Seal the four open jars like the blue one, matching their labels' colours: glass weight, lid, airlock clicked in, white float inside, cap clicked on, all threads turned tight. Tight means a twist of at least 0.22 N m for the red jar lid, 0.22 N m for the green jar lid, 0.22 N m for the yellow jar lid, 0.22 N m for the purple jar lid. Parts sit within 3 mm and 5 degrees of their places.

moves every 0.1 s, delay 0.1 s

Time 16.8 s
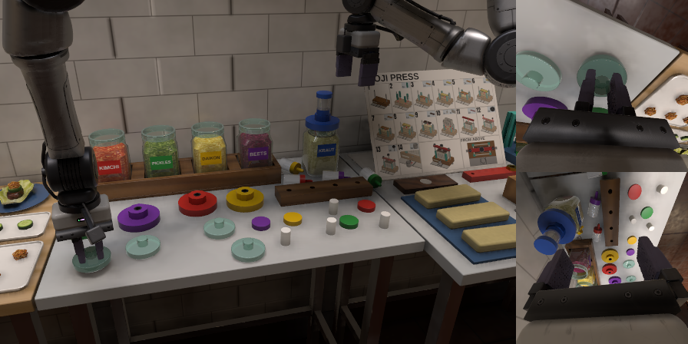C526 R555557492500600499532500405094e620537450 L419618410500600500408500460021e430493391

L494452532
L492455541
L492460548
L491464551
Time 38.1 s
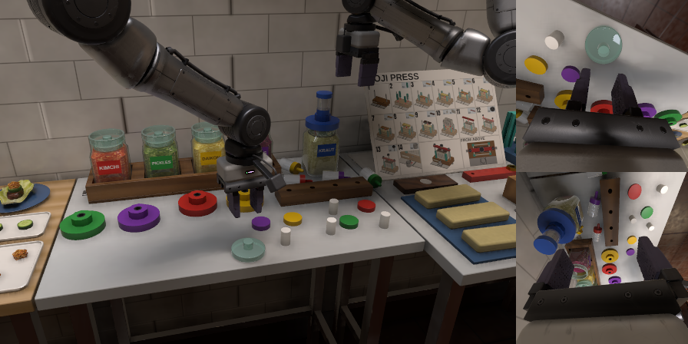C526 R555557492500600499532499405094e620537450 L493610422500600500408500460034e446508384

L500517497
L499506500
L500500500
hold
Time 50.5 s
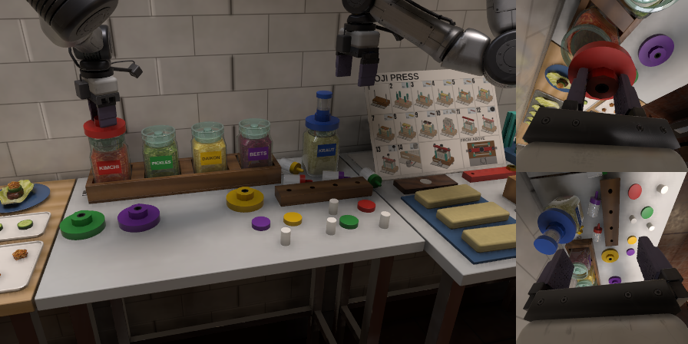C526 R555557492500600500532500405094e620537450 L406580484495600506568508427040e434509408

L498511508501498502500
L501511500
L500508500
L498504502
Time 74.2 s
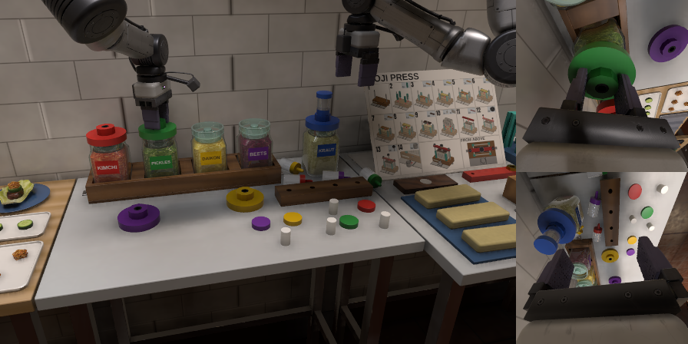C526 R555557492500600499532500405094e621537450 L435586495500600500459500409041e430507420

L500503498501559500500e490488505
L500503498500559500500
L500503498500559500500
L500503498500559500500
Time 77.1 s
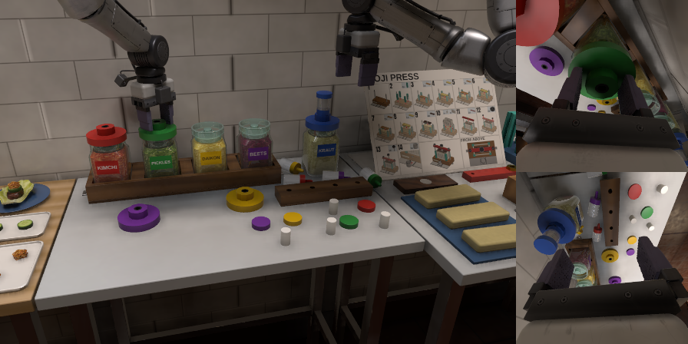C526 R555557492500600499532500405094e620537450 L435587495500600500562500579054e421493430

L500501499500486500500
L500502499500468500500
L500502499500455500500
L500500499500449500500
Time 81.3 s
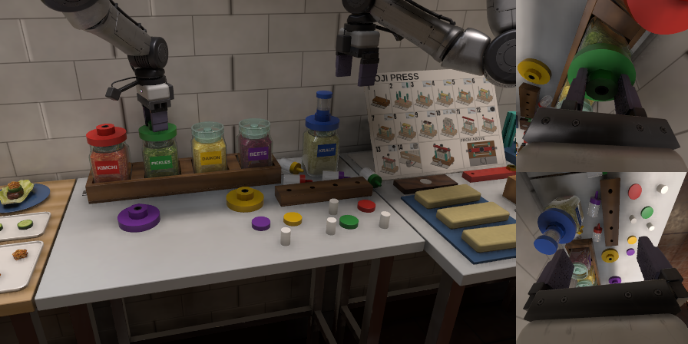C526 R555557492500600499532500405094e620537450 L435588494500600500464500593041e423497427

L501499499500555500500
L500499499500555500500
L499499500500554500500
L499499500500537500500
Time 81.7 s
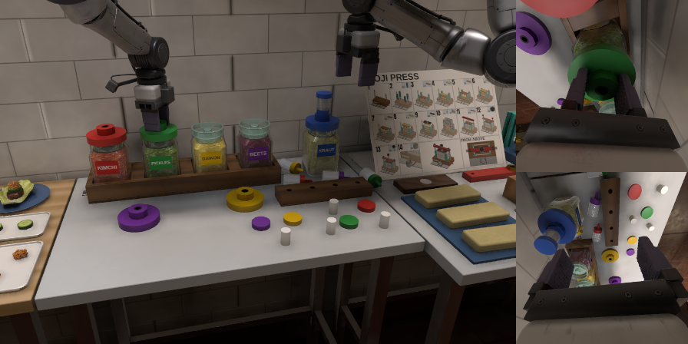C526 R555557492500600499532500405094e620537450 L435588495501600500542500591041e422494429

L499499499500516500500
hold
hold
L499499499500500500513
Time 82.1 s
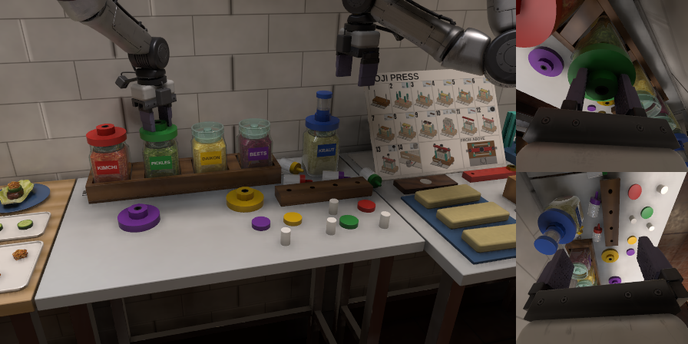C526 R556557492500600499532500405094e620537450 L435588495501600500562500578041e421494430

hold
hold
hold
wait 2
L500500500500498500500
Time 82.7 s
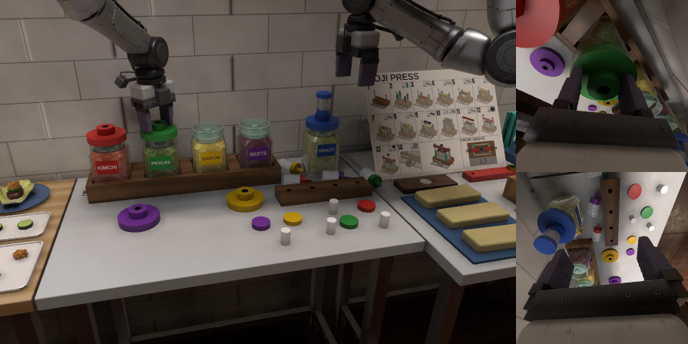C526 R555557492500600499532500405094e620537450 L435588494500600500562500578054e421494429

L500500500500485500500
L500500500500468500500
L500500500500454500500
L500500500500448500500
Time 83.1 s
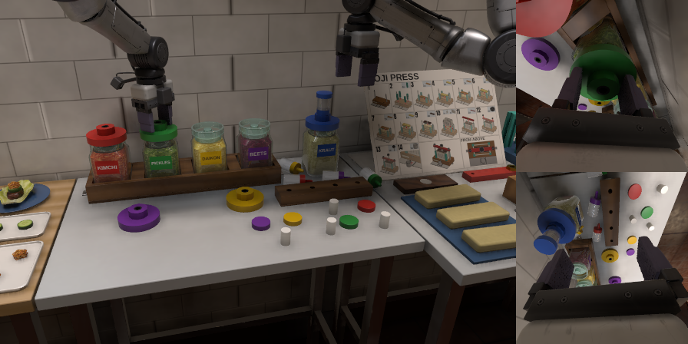C526 R555557492500600499532500405094e620537450 L435587494501600500535500594054e422495428

L500500500500445500500e503505496
L500500499500444500500
L500500500500444500500
L501501499500445500500
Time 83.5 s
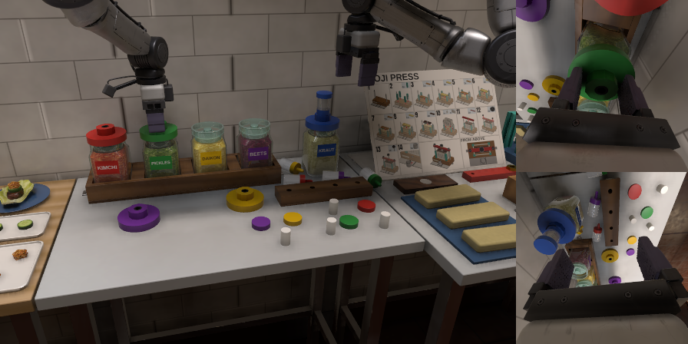C526 R555557492500600499532500405094e620537450 L435587494500600500457500590054e424498426

L501500500500445500500
L500500500500444500500
L500500500500444500500
L500500500500446500500
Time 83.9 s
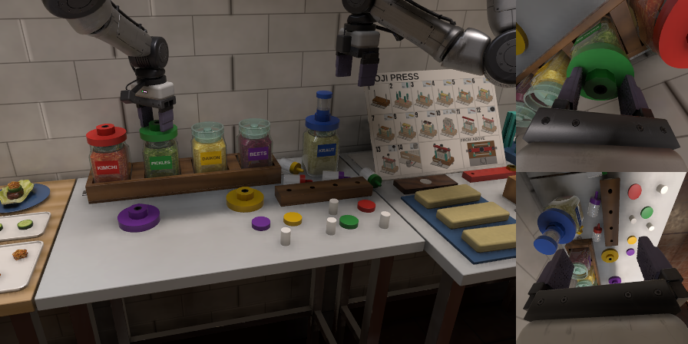C526 R555557492500600499532500405094e620537450 L435588494500600501405500531054e426502423

L500500500500463500500e503504498
L500500500500484500500
hold
hold
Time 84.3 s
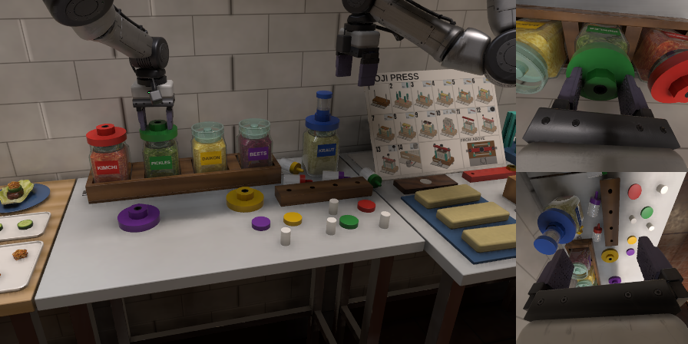C526 R555557492500600499532500405094e620537450 L435588494500600500401500488054e427503422

L500500500500501500479
hold
hold
hold
hold
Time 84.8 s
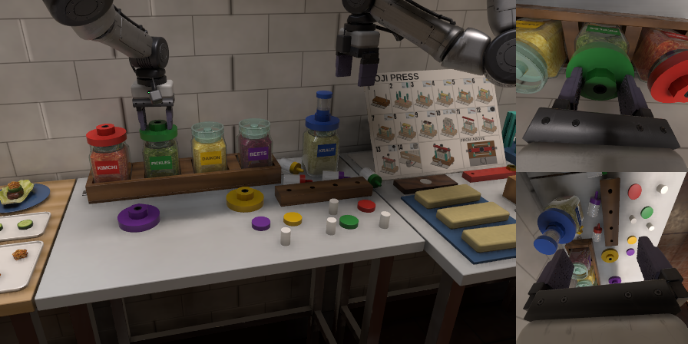C526 R555557492500600499532500405094e621537450 L435588494500600500401500488045e427503422

hold
L498500500500501500500
L498500500500513500500
L498500500500530500500
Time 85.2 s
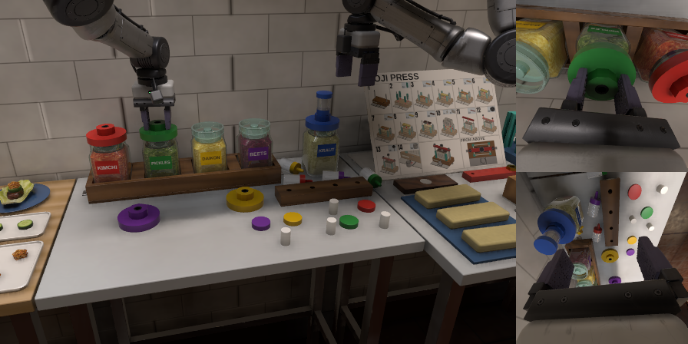C526 R556557492500600499532500405094e621537450 L435588494500600500400500491041e427503422

L498500500500543500500
L498500500500550500500
L498500500500552500500
L498500500500553500500
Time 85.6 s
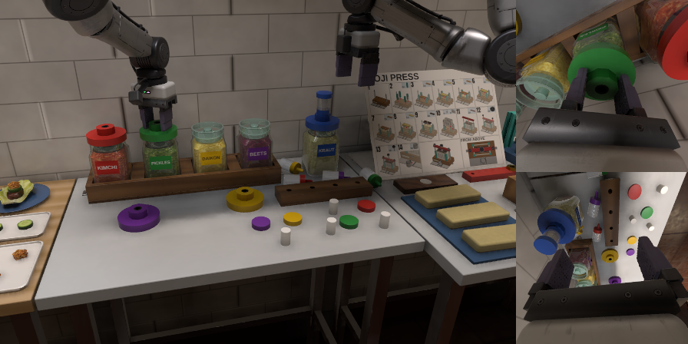C526 R556557492500600499532500405094e621537450 L435588494500600501414500551041e425500424

L498500500500553500500
L498500500500553500500
L498500500500553500500
L498501500500552501500
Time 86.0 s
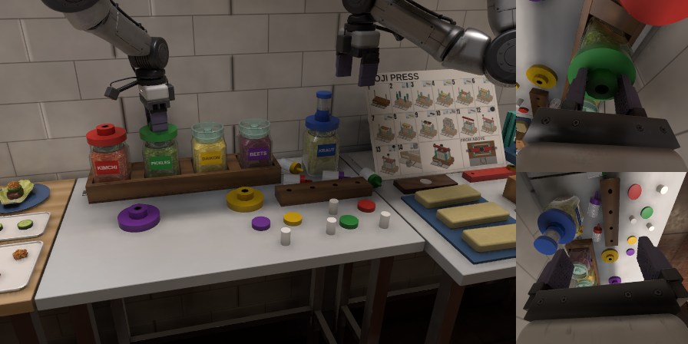C526 R556557492500600499532500405094e621537450 L435588494501600500473500596041e423497426

L499500500500544501500e495492507
L500500500500533501500
L499500499500519501500
hold
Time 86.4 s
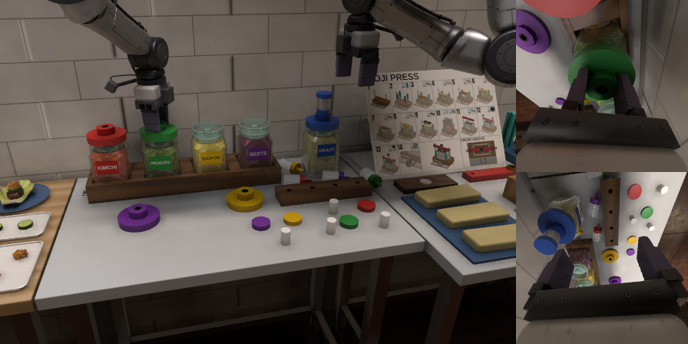C526 R555557492500600499532500405094e620537450 L435588495501600500528500596040e422495429

L501500498500503500500
L501500498500503500504
hold
L500500499500500500500
hold
hold
hold
L500500500
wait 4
L500500500500500500515
hold
hold
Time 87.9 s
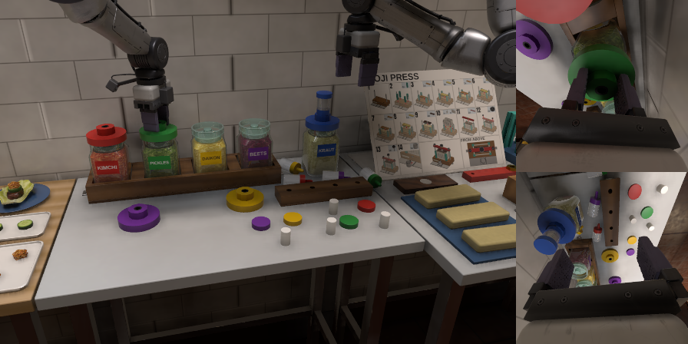C526 R555557492500600499532500405094e620537450 L435588495500600500529500596040e422495429

hold
hold
hold
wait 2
L500489499500502500500
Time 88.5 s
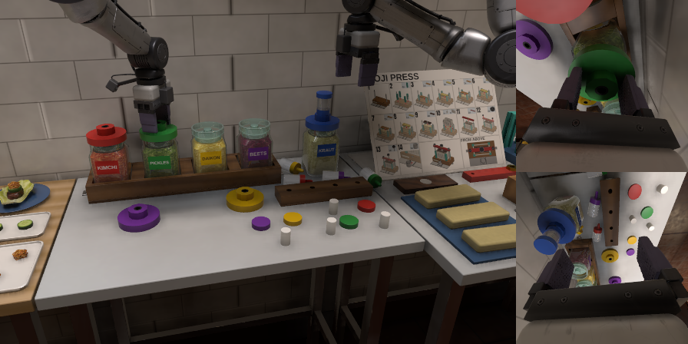C526 R555557492500600499532500405094e620537450 L435588495500600500529500596055e422495429

L504479497500500500500
L518472491500487500500
L536474486500473500500
L549487481499463500500
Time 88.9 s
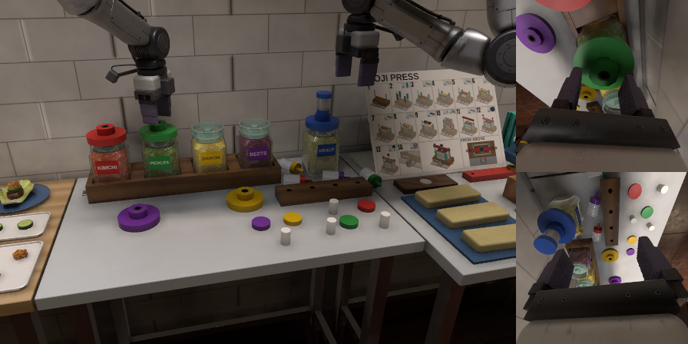C526 R555557492500600499532500405094e620537450 L440579492500600500518500598055e420491424

L553501479499457500500
L553511479500454500500
L550516480500454500500
L546520482500455500500
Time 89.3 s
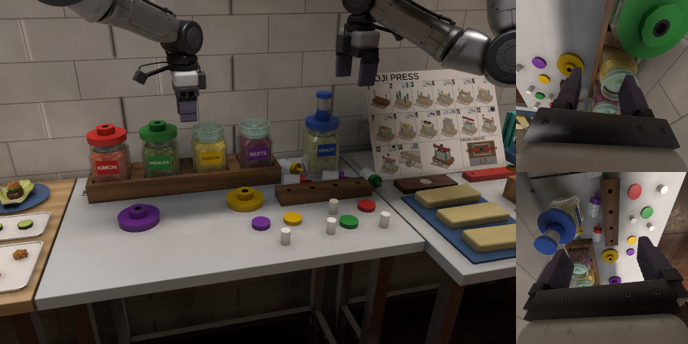C526 R555557492500600499532499405094e620537450 L461580483500600500457500590055e425500419

L543524483500455500500
L541529483500455500500
L539535484500455499500
L536544486500455500500
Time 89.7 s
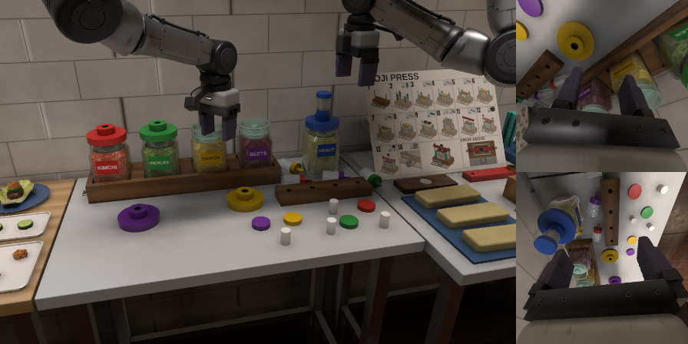C526 R555557492500600499532499405094e620537450 L479591476500600500411500546055e437514415

L530550488500457500500e539534491
L520546492500466500500e532526494
L509536496500477500500
L502520499500489500500
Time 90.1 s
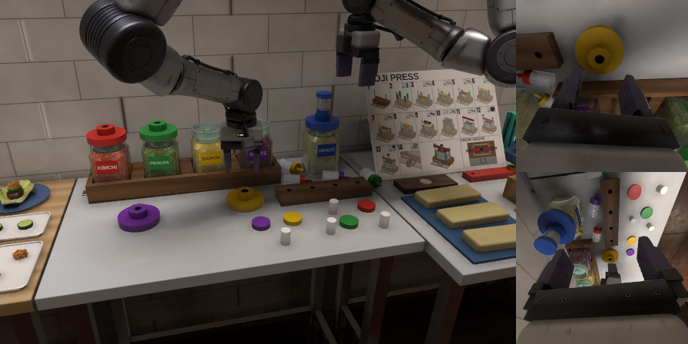C526 R556557492500600499532499405094e620537450 L490610472500600500400500492055e451526412

hold
L499500500
hold
L500501500
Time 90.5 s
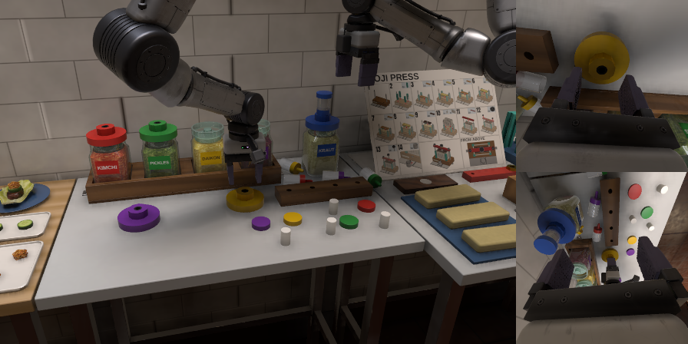C526 R555557492500600499532500405094e620537450 L490613472500600500401500486055e452527412

L500508500
L500515500
L500520500
L500519500
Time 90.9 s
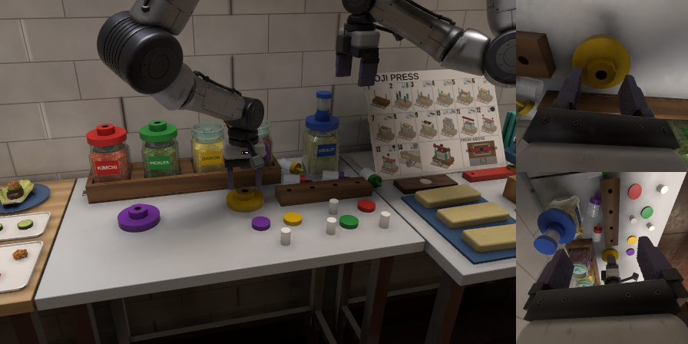C526 R555557492500600499532500405094e620537450 L490619472500600500401500486055e454529413

L500515500
L500510500
L500506500
L500502500
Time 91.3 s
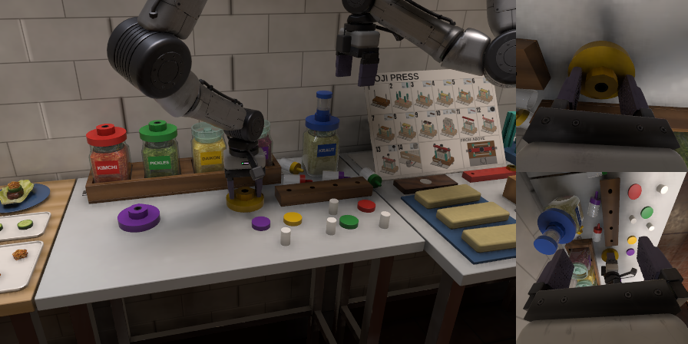C526 R555557492500600499532500405094e620537450 L490624472500600500401500486055e456530414

hold
hold
L500500500500499500478
hold
hold
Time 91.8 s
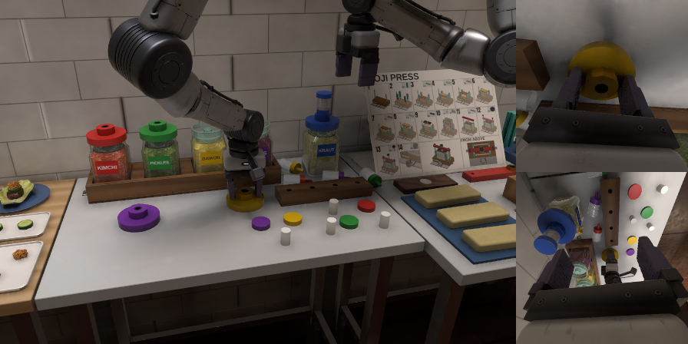C526 R555557492500600499532500405094e620537450 L490624472500600500401500485050e457530414

hold
hold
hold
L500496500
L500488500
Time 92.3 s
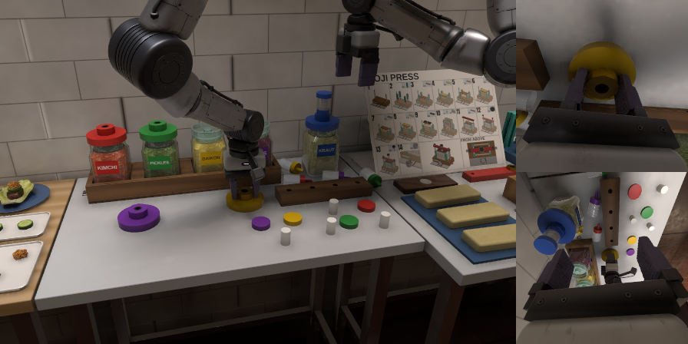C526 R555557492500600499532500405094e620537450 L490624472500600500401500485043e456530414

L498474499501492500500
L496459499501476501500
L493450498501463501500e493488476
L491450499501457501500e495488475
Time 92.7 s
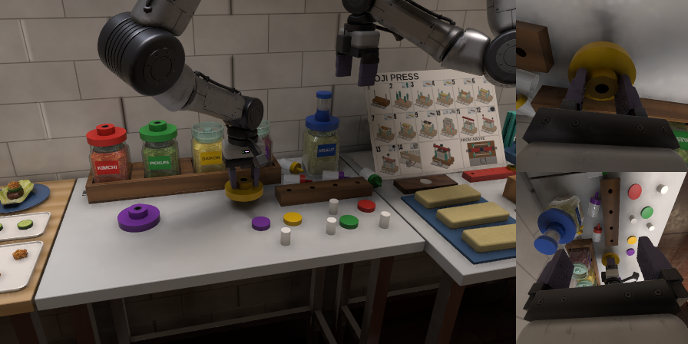C526 R555557492500600499532500405094e620537450 L489611471500600501407500463043e453526407

L486455500502455500500e498490477
L484459502502454500500e501492479
L482462506502454500500
L479466512502454500500
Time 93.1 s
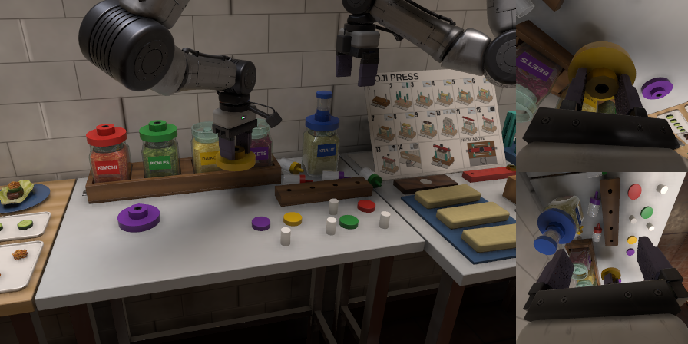C526 R555557492500600499532499405094e620537450 L484592472498600503448501414043e453523398

L477472519502455500500
L477478526503455500500
L478484534503455500500e519520518
L479492540503455499500e523524528
